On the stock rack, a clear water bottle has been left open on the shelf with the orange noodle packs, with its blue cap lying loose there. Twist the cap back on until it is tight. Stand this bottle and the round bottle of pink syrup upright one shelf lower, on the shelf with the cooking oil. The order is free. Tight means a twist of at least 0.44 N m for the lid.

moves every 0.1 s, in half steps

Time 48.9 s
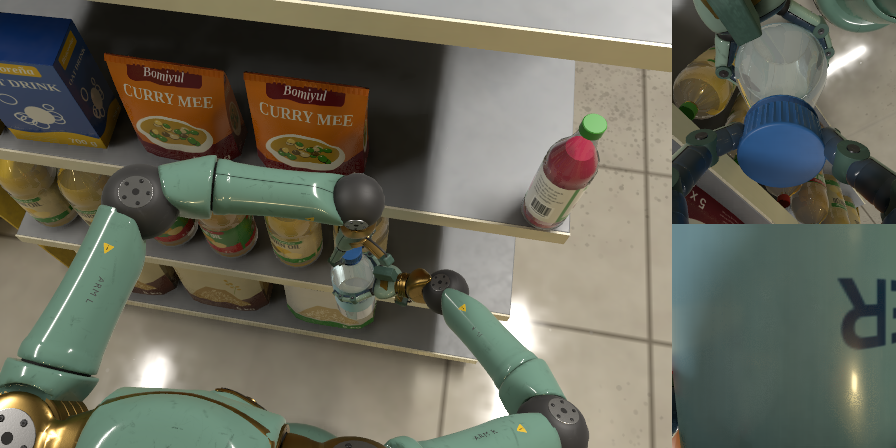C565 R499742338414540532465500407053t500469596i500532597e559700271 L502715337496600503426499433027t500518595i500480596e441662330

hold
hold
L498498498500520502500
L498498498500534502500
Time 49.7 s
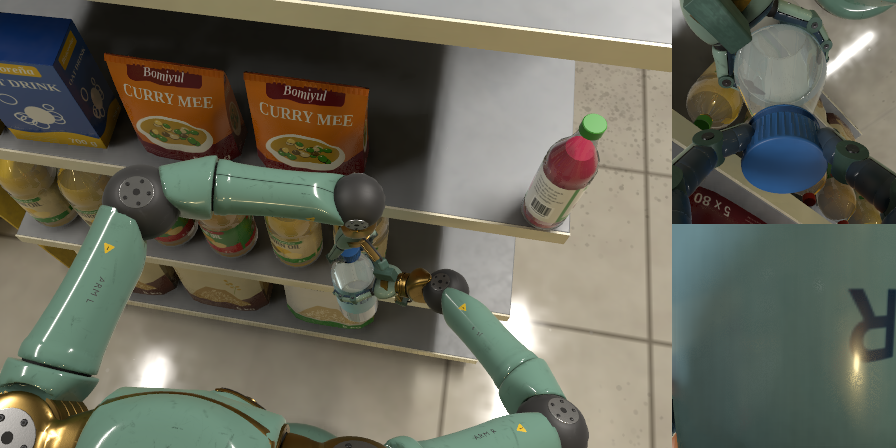C565 R499742338414540532465499406052t500469596i500532597e559700271 L502715337496600503416498446024t500518595i500483595e441662330

Lt500477489i500531481
Lt500492498i500512496
Lt500501500i500499500
Lt500503500i500497500
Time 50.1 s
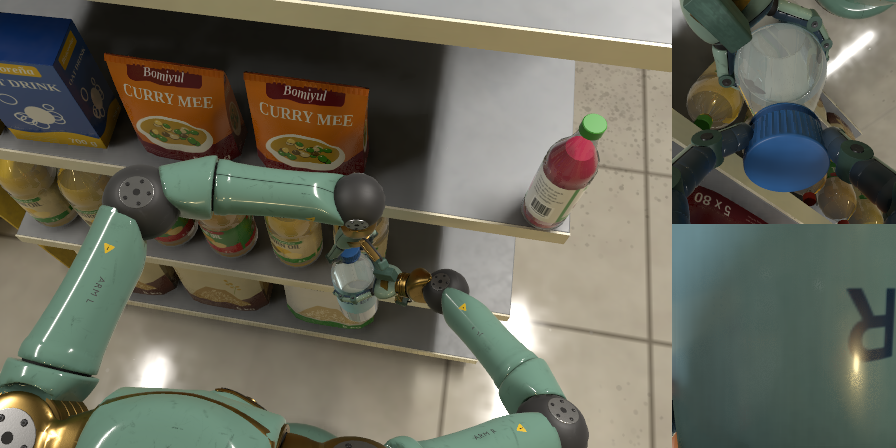C565 R499742338414540531465499406052t500469596i500532597e559700271 L502715337496600503416498446028t500521596i500482596e441662330

Lt500503499i500495500
Lt500509500i500488501
Lt500510500i500490501
Lt500508501
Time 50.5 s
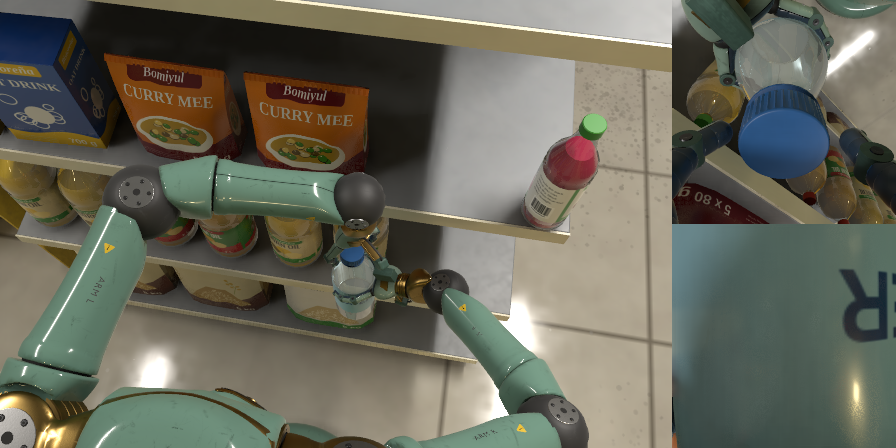C565 R499742338414540532466500406052t500469596i500532597e559700271 L502715337496600503416498446047t500530596i500472597e441662330

Lt500502501
hold
L497498496500498500500t500498500i500499500
R500498498502500502500 L497498496500486498500
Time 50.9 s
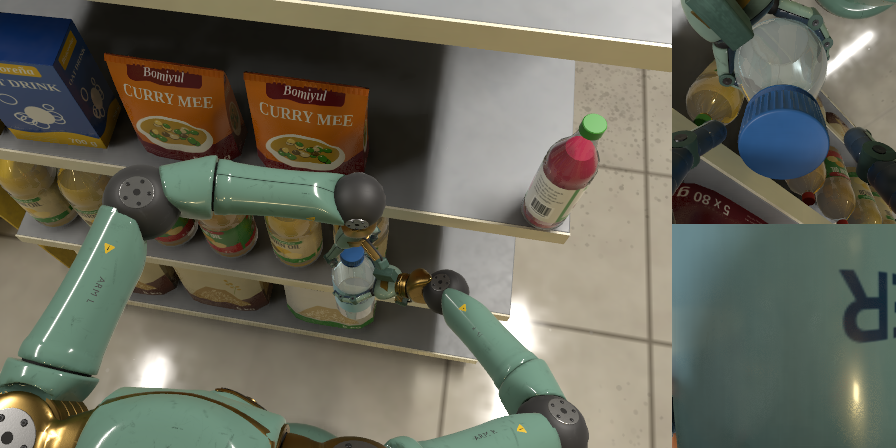C565 R499742338414540532465500406052t500469596i500532597e559700271 L502715337495600503417498444049t500531596i500471597e441662330

R500498498503500504500 L498498498499466496500
R498498498505500507500 L498498498499440494500
R497498496507500509500 L498500498499416494500
R498496498507500507500 L498500498499402494500
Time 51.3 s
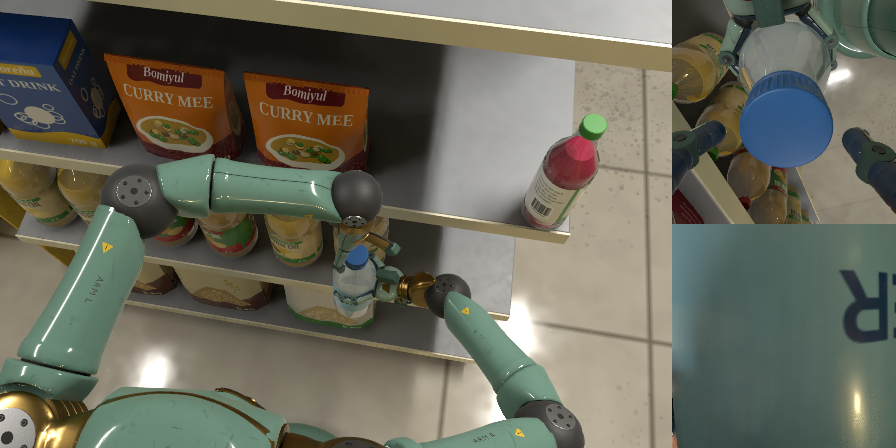C565 R500742338412534533465503406052t500469596i500532597e559702270 L502715337498600501453500412049t500530596i500471597e441662330

R498496498505500505500 L498498498499396496500
L497498496500396498500
L497498496500396498500
L497498496500394500500
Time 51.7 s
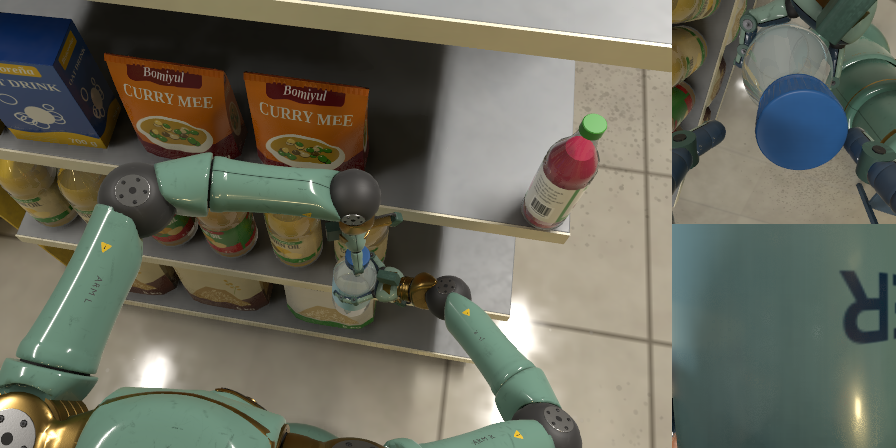C565 R500742338411532534465503406052t500469596i500532597e558703269 L503715337500600500527500404049t500530596i500471597e440661330

L498498498500394500500
L498498498500394500500e508490497
L496498499500396500500
L496498499502398500500
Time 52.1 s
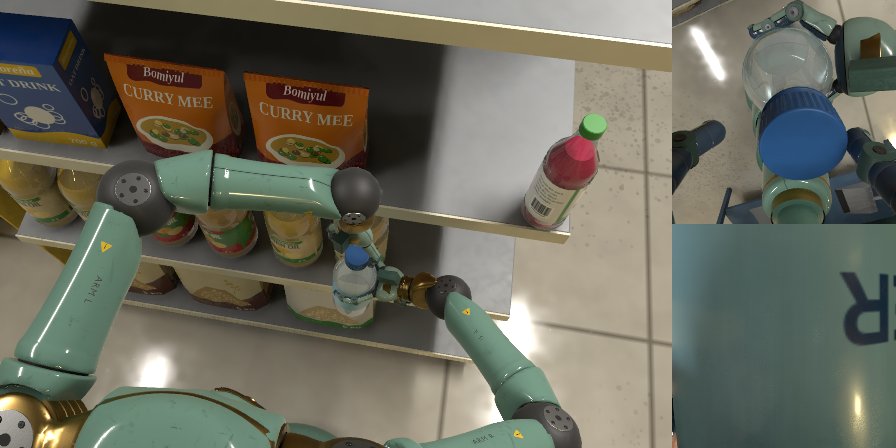C565 R500742338411532534465503406052t500469596i500532597e558702269 L503715337500600499586500449049t500530596i500471597e441659330

L497500496502404500500
L497498496500426500500
L497498496500452500500
L496498499500476500500
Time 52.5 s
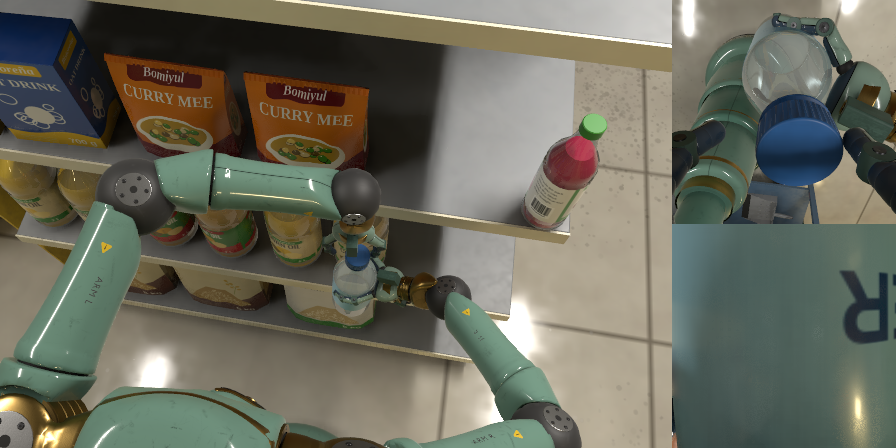C565 R500742338411532534465503406052t500469596i500532597e558703269 L503715337500600500600500492049t500530596i500471597e441658329

hold
hold
hold
L503500491505500503500t500496500i500505500
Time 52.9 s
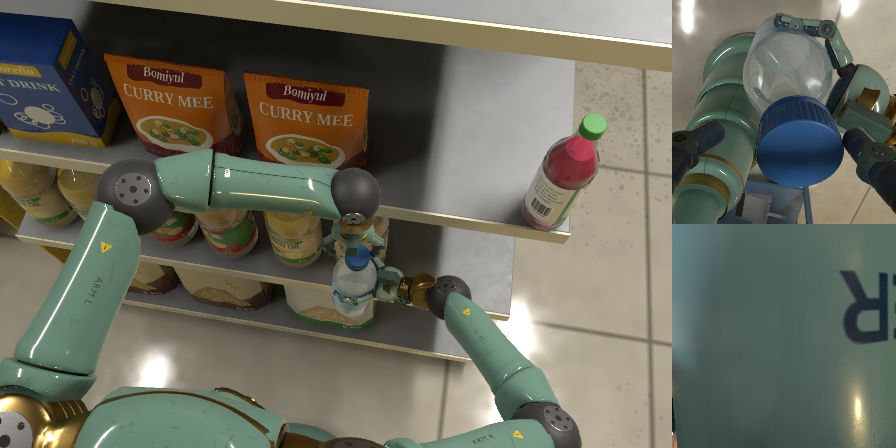C565 R500742338411532534465503406052t500469596i500532597e558703269 L503715337500600499600500496049t500530596i500471597e441658329

L508502487509498509500
L506500489509498507500t500496500i500505500
L501498494t500495500i500505500
Lt500495500i500505500
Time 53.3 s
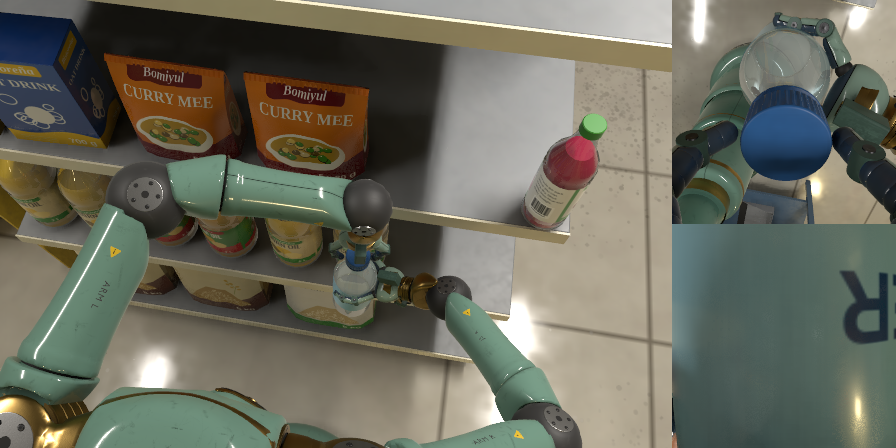C565 R500742338411532534465503406052t500469596i500532597e558703269 L504715335495600504600505497037t500524596i500476597e444657328

Lt500495500i500505500
Lt500495500i500505500
Lt500499500i500502500
Lt500486496i500521493
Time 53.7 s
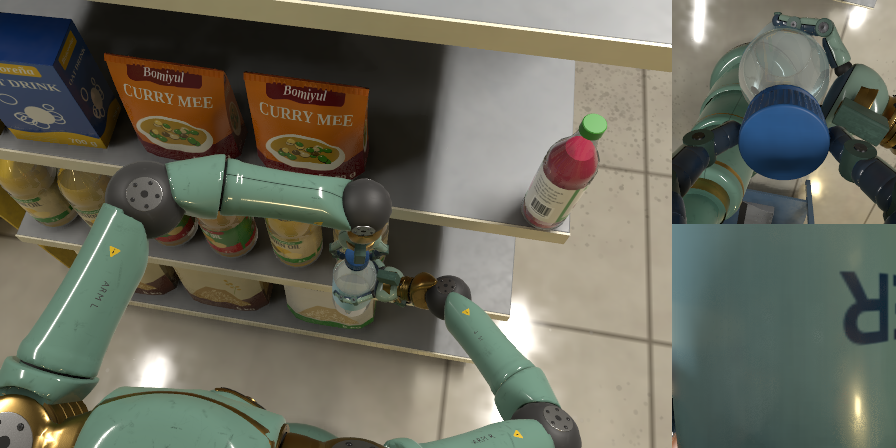C565 R500742338411532534465503406052t500469596i500532597e558703269 L504715335495600504600505497033t500522597i500478597e444657328

Lt500474489i500536480
L497498496500504500500t500467481i500542468
L497498496498516500500i500540469
L498498498498528500500t500473487i500536478
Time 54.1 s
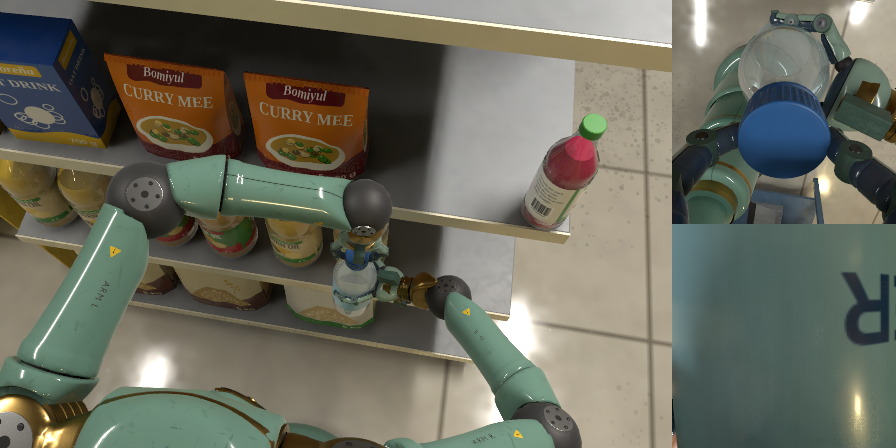C565 R500742338411532534465503406052t500469596i500532597e558703269 L504715335496600504599505489028t500519596i500480596e444657328

L496498499498534500500t500480492i500530485
L496498499498534502500t500477490i500534481
L497498496500522502500t500474488i500537477
L497498496t500471484i500540472
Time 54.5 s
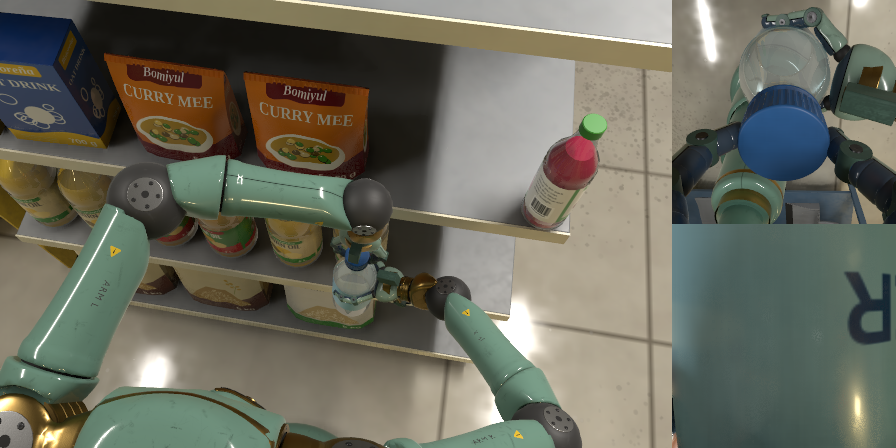C565 R500742338412532535465503407052t500469595i500532597e558703269 L504715335495600504596506471029t500520596i500480596e444658328

Lt500469482i500542468
R498498498500496500500
hold
Rt500533491i500453475
